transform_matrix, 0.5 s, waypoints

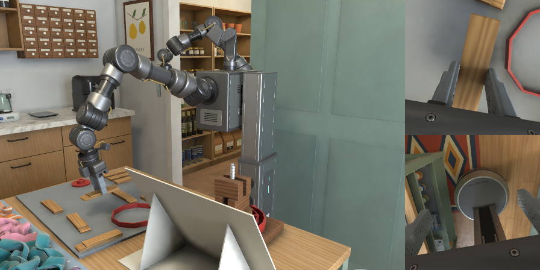R 454 -13 354, 0 0 -100, 0 -100 0, 110. L 166 713 91, -3 -25 -97, -99 14 0, 33. Base. Camera -797 1483 563, 54 -81 -22, -83 -56 0
right matrix: 1.000 0.001 0.001 0.454 0.001 -1.000 0.001 -0.013 0.001 -0.001 -1.000 0.354; gripper: 0.110
left matrix: -0.135 -0.990 -0.035 0.166 -0.958 0.139 -0.252 0.713 0.254 -0.001 -0.967 0.091; gripper: 0.033
base: 0.000 0.000 0.000

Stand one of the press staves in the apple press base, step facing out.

right matrix: 1.000 0.001 0.002 0.454 0.001 -1.000 0.002 -0.013 0.002 -0.002 -1.000 0.354
left matrix: -0.134 -0.990 -0.035 0.166 -0.957 0.139 -0.257 0.713 0.259 -0.001 -0.966 0.272; gripper: 0.000
